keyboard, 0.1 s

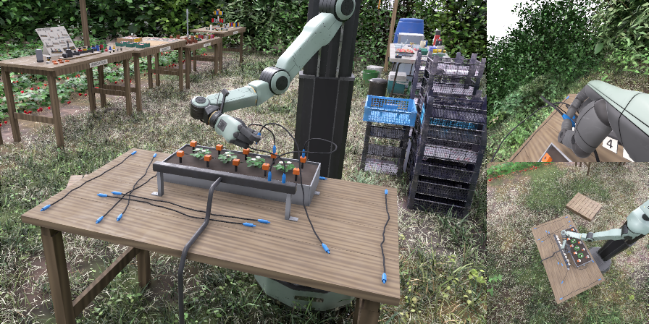R 75 495 1426, 90 44 5, 7 -4 -100, 0, tips 25 44 128, 25 67 130, 8 54 76, -13 51 68. Base. Camera 1507, 1 38 93, 100 -3 0

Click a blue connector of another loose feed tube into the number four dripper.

> d6 f9 w5 i1 q2 l1
